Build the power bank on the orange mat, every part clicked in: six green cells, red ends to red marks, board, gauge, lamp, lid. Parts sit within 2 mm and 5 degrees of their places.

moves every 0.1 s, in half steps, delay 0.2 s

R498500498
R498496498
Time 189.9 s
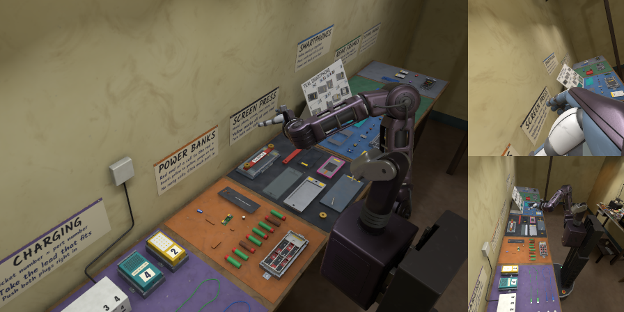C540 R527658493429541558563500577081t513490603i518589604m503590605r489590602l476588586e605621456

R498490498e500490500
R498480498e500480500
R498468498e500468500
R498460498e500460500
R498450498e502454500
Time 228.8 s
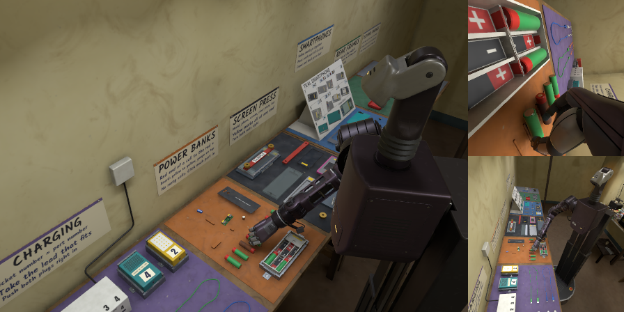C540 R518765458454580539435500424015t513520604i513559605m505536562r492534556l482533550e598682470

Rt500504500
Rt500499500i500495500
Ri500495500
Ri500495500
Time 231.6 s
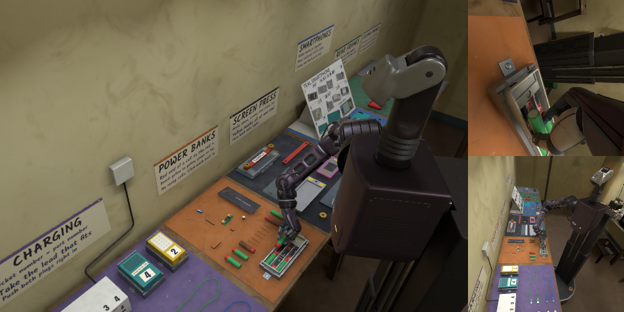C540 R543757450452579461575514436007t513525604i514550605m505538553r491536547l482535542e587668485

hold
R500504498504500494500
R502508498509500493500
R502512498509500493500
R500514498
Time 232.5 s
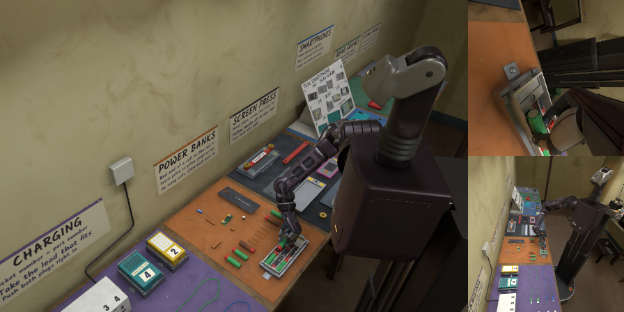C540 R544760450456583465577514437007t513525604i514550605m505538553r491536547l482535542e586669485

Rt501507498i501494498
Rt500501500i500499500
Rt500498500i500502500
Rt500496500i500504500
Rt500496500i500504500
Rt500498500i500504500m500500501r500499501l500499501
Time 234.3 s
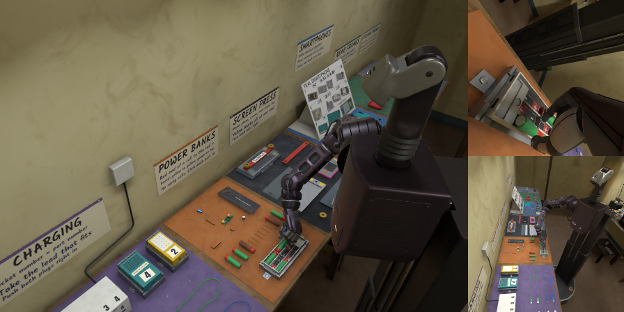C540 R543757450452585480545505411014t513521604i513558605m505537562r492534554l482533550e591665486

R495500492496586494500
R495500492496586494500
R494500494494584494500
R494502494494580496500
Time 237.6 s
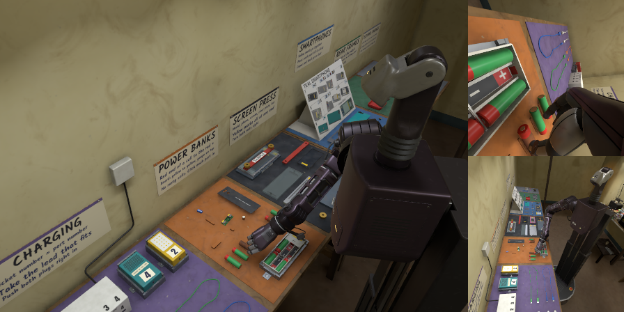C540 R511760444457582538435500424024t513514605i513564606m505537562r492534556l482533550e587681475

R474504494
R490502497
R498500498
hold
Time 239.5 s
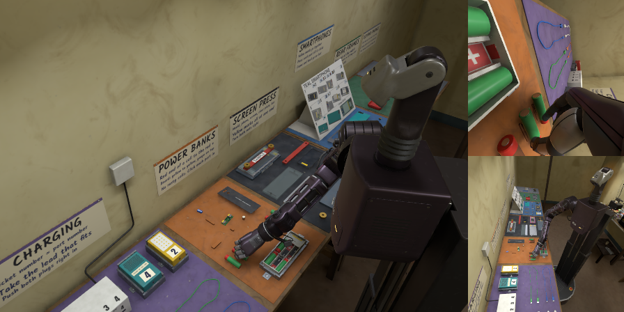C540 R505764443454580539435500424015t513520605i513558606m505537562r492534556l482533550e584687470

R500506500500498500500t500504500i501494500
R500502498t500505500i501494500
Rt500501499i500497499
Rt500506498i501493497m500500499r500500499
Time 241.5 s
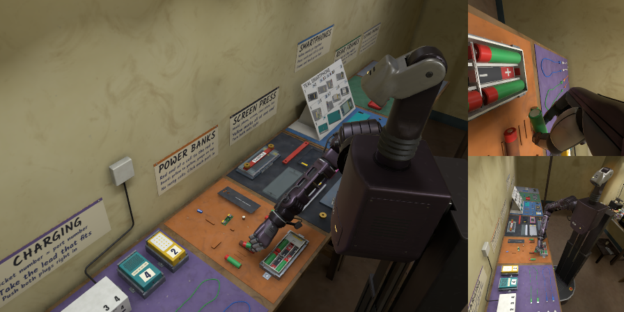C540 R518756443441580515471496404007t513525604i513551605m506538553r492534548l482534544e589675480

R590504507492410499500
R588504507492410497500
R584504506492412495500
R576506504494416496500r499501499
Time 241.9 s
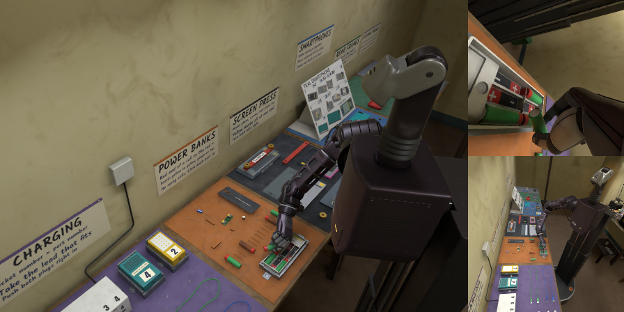C540 R535756443444579475530491405007t513525604i513551605m506538553r492535547l482535543e590670483

R558506502496434496500
R540506499498454496500
R520504498498476498500
hold
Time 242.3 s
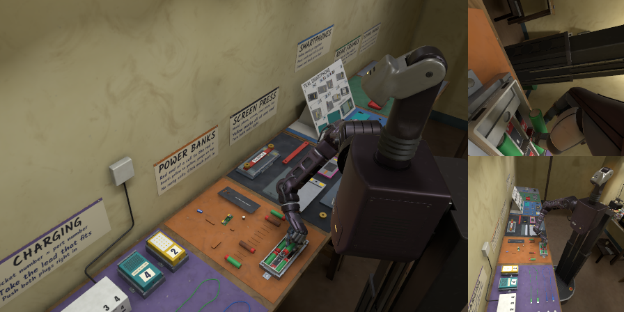C540 R550757443467579449573487433007t513525604i513551605m506538553r491536547l482535543e583670485

hold
hold
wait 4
R496502498500496500500
R496508498500494500500
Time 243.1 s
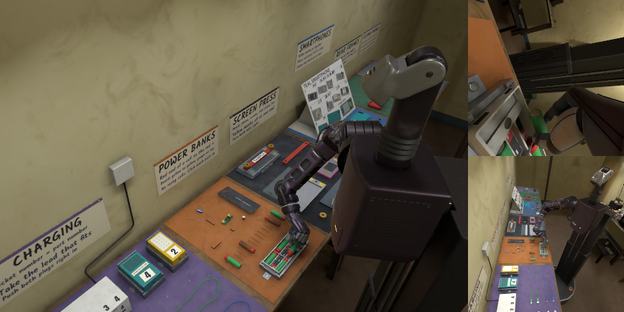C540 R551757443469579447575486436007t513525604i513551605m506538553r491536547l482535543e583671484

R496514498
R498516500
hold
R500504498
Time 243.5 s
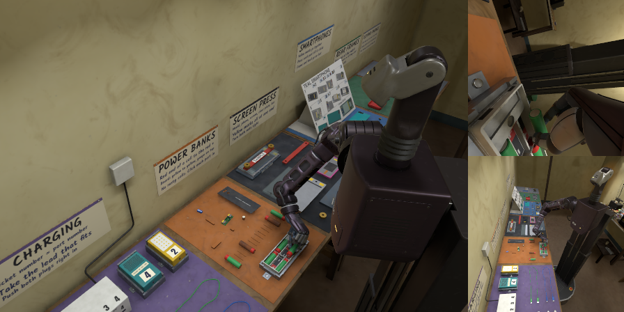C540 R551759443471579446577486438007t513525604i513551605m506538553r491536547l482535543e582673483

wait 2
Rt500507498i501493498
Rt500499500i500499500
Rt500498500i500502500
Rt500496500i500504500
Rt500496500i500505500
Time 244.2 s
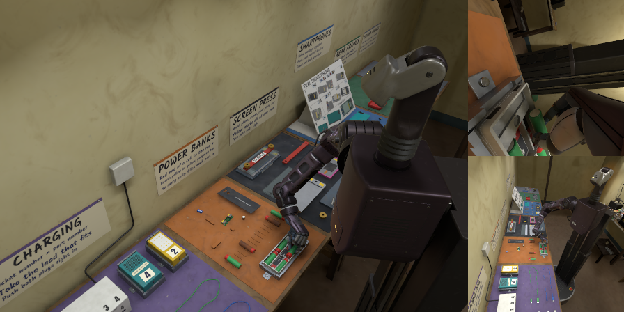C540 R551760443471579446577486438008t513524604i513551606m506538553r491536547l482535543e581674483

Rt500498500i500505500m500500502r500500501l500500501
Rm500499505r500499503
Rm500498506r500498506l500498504
R498496498502500502500m500499506r500500504l500499503
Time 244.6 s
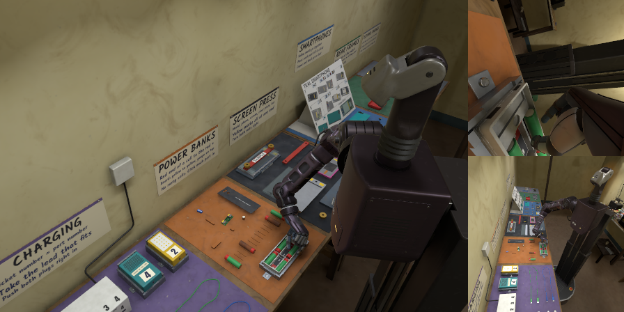C540 R551760443471579446577486438014t513520605i513556606m506538553r491536547l482535543e581673483

R498490498504502504500m500500505r500500502l501498503
R500484498508512507500m500500502r500500502l501499502
R502482496512530505500m499500502l501499502
R502484494512550503500
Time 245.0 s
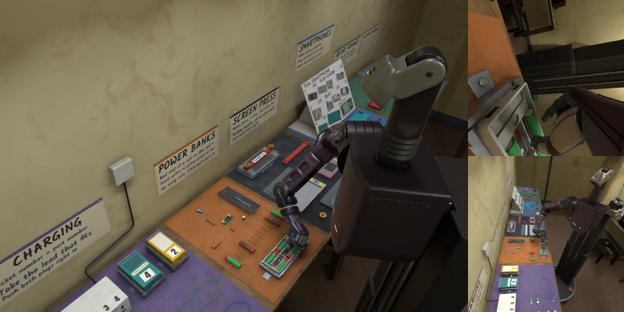C540 R551760443470579447577488438014t513520605i513558605m506536560r491535552l481533547e582672483

R503490490510568497500r500500502l500500501
R501496490510580495500m500500501l500500501
R501500490509584491500
R501500492507586490500r500500501
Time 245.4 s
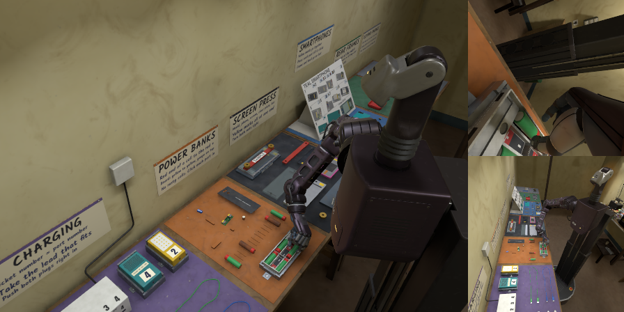C540 R551757443455582463556494418014t513520605i513558605m505536562r491534554l482532549e589665486

R499500492505586488500l500501501
R497500492505586488500
R497500492503586488500
R497502492501584490500
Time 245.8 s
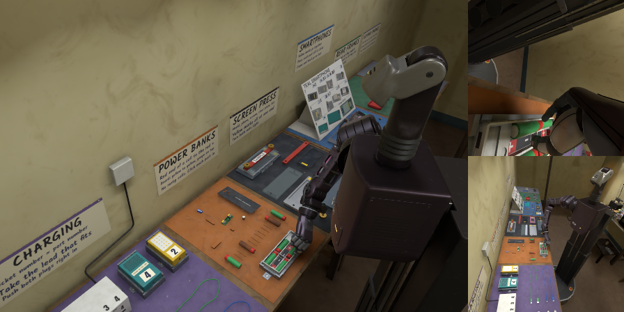C540 R551757443449586495504496400014t513520605i513558605m505536562r491534555l482532550e599662484

R494502494501580490500
R494508496501564492500
R494516496500540494500
R496522498498518498500
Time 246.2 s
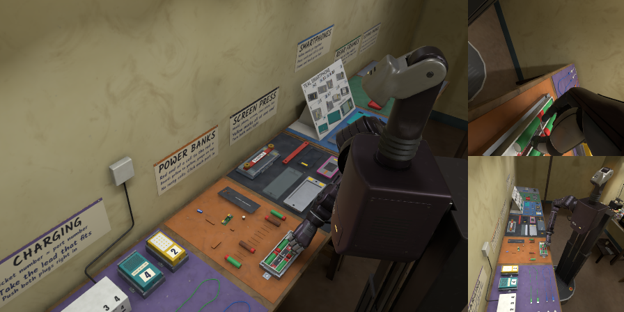C540 R551757442461590521451499413014t513520605i513558606m505536562r491534555l482533550e614666474

R496526498500506500500
R498526498500502500500
R500520498i500501500
R500520500i500503501
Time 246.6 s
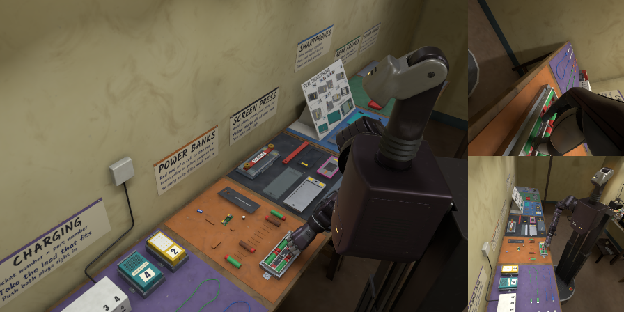C540 R551760442467591527436499424014t511520604i513557605m505536562r491534555l482533550e618670467

hold
R502510502t504502500i500504502
R502494502i500505502
R500480500
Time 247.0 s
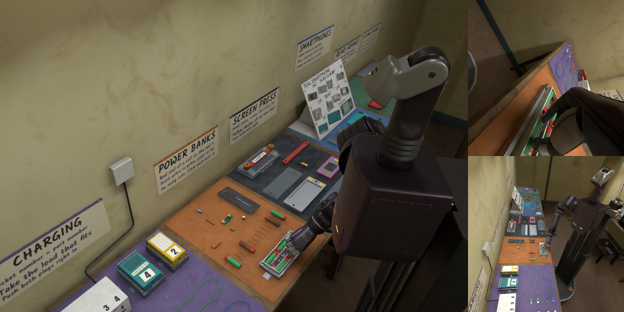C540 R550760442467590527435499424014t510520604i513556604m505536562r491534555l482533550e618671466

R496468498t504500500
R498470496t500499500i500499499
R498482498t499499500i500498499
Rt498499500
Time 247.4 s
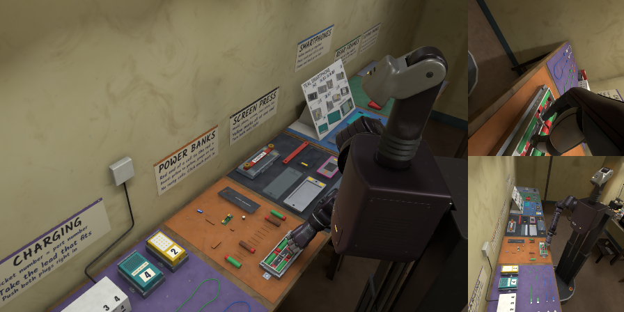C540 R551757442468591527435500424015t515521604i513560606m505536563r491534555l482533550e619668468

hold
Rt499500500
hold
hold
R497502516502500502500t500494500i500506500
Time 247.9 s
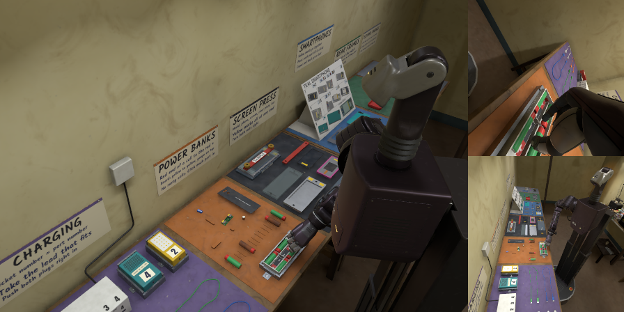C540 R551755442468591527435500424015t513520604i513558605m505536563r491534555l482533550e619666469

R493504538504500504500
R488508573506498506500t500494500
R484512605509498511500
R480516627511498513500
R480518633513500513500
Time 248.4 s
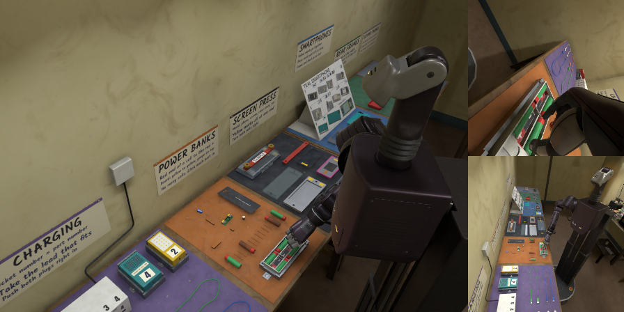C540 R549756452465589529436500423023t513515604i513564605m505536563r491534555l482533550e618665471

R480518633513500513500e480526498
R483518623511500511500e474532498
R487514595507500509500
R489510563506500506500
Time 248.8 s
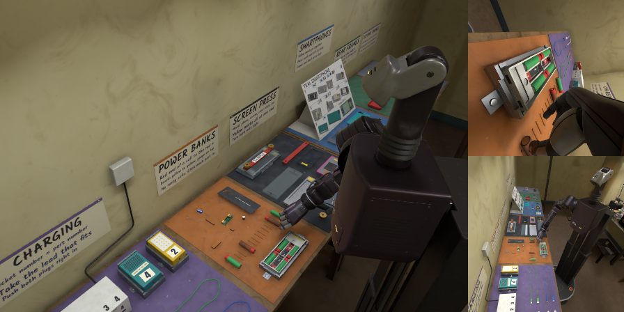C540 R546759477457583535437500423024t513514604i513564605m505536563r491534555l482533550e615669471

R494504532
hold
R498500500
R498500498
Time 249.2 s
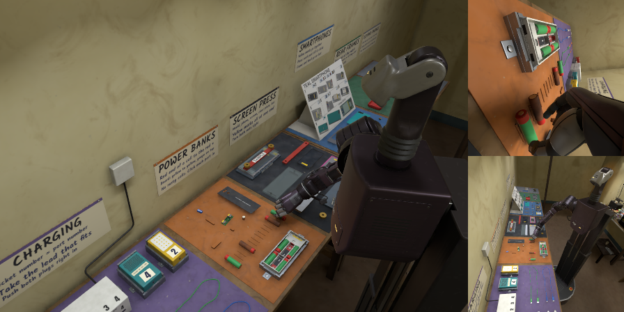C540 R544761489453580538437499423024t513514604i513564605m505536563r491534555l482533550e612672471

hold
R498504498t500506500i500495500
R498510498
R498518498i500495500
R498526496502502500500t500504500i500495500
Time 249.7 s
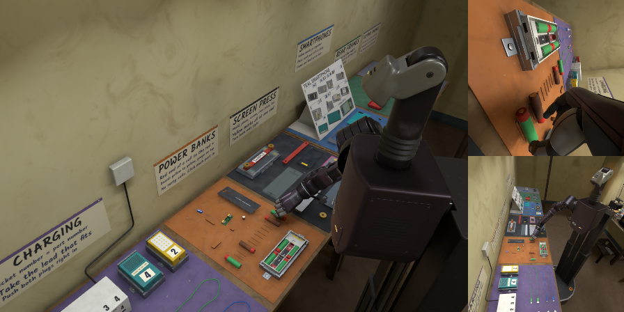C540 R544761489453580538437500423023t513515604i513564605m505536563r491534555l482533550e612672471

R498526498t500504500i500495500
R500518498t500504500i500495500
R500508498t500504500i500495500
Rt500504500i500495500
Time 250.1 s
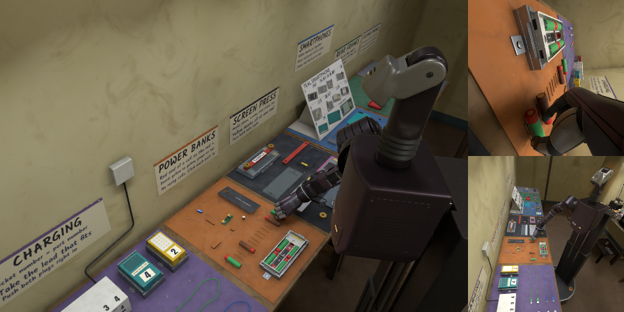C540 R544766489453580539436500423012t513522605i513557605m505536563r491534555l482533550e610677468

Rt500504500i500495500
Rt500499500i500495500
Rt500504499i500496499
Rt501510497i501492497m500500498r500500498l501500498
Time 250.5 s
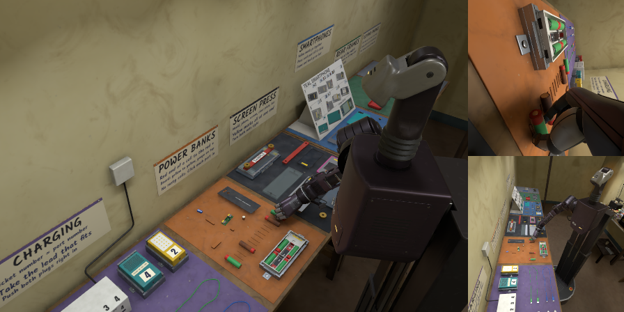C540 R544767489454580539436500423008t513524605i513553606m505536563r491534555l482533550e610677468

R498500500t501516495i502488495m500500497
Rr500500497
Ri502487496m500500497l501500498
Rt502514496m500500497r500500498
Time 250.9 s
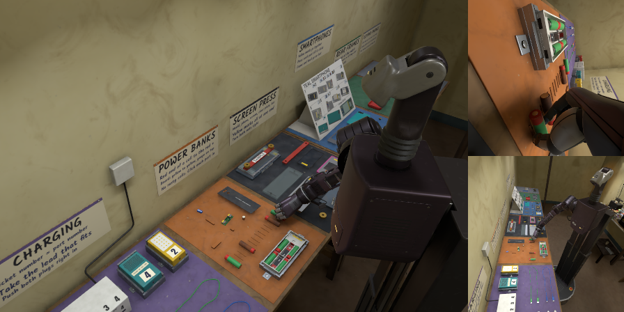C540 R544767489454580539436500423007t512525604i513551605m505537561r491534554l482533549e609677468

R498492498i502487495r500500498l500500498
R498480498
R498464496500498500500m500500497r500500498l500500498
R499448492500494500500
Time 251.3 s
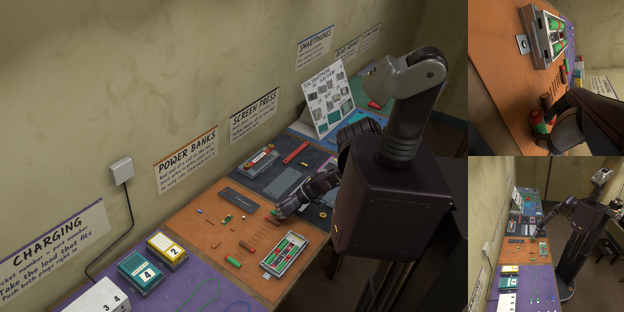C540 R544766489454580539436500423006t513525604i513551605m505537558r492534551l482533547e610676468

R500448480500478500500t501510497i502491497r500500498l500501498
R503462460500454500500t500509498i501493498m500500498r500501498
R505482440500432500500t501510497i502491497
R506494428500418500500t501511497i501489497m500501498l500501499
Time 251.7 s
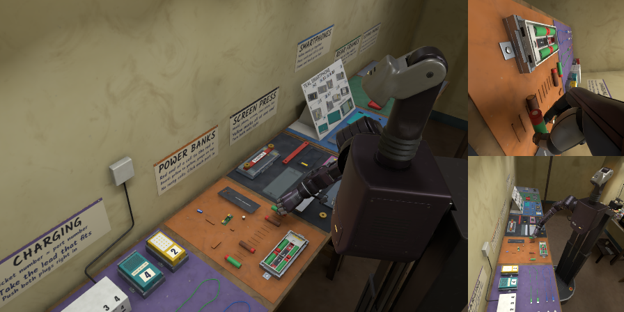C540 R544757486450580535443500418006t513525604i513551605m505537555r492534549l482534545e613668474

R504500422500412498500t501513496i502488496r500501499
R506502420500408498500t501514496i502486495l500501499
R504502420500408498500r500501499
R504502420498408500500i502487495
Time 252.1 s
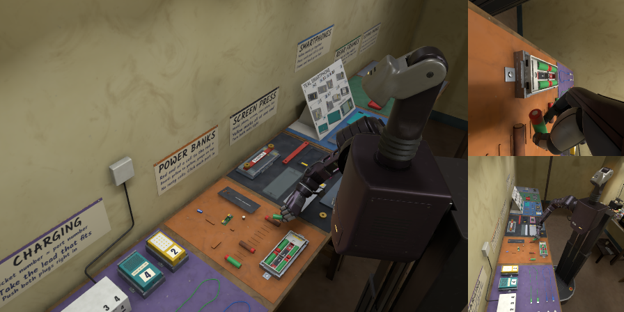C540 R545756474440580510484501401007t513525604i513551605m505537553r492535548l482535544e607665479

R502502422498410500500
R500504422498410498500
R499506432500422498500
R498506450502440498500
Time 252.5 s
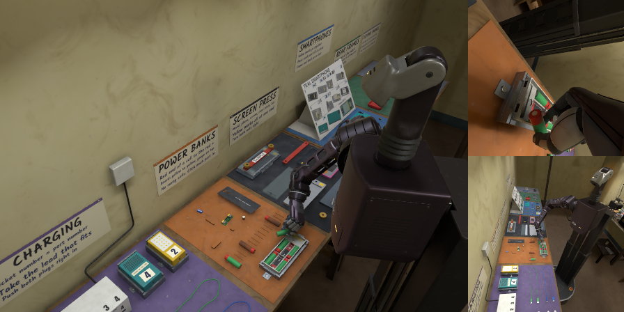C540 R546757456447579471548500412007t513525604i513551605m505538553r492536547l482535543e593667484

R498504468500462500500
Rt502512497i502489497
Rt501508498i501493498
Rt501506498i500494498m500500501
